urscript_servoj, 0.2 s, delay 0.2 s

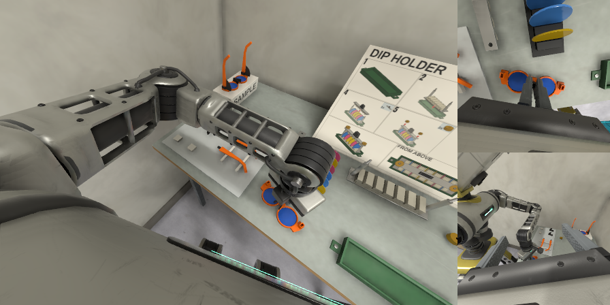R joints 30 59 13 112 -38 86 -51, 323 -229 407, 0 98 -21, 97 5 23, 110. L joints 73 6 -96 111 -118 84 65, 303 -70 43, 13 -11 -99, -65 -76 0, 8. Torso joints 399. Base. Head 19 54. Camera 109 24 462, 55 19 -81, 33 -94 0
servoj([0.5162, 1.0380, 0.2210, 1.9622, -0.6620, 1.5097, -0.8837]) # right
rq_move(0) # right
servoj([1.2748, 0.1124, -1.6836, 1.9316, -2.0539, 1.4669, 1.1430]) # left
rq_move(237) # left
set_torso([0.399])
set_base([0.000, 0.000, 0.0000])
set_head([0.3341, 0.9498])

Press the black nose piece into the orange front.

servoj([1.2550, 0.1107, -1.7047, 1.9128, -2.0796, 1.4463, 1.1365]) # left
rq_move(254) # left
set_head([0.3334, 0.9483])
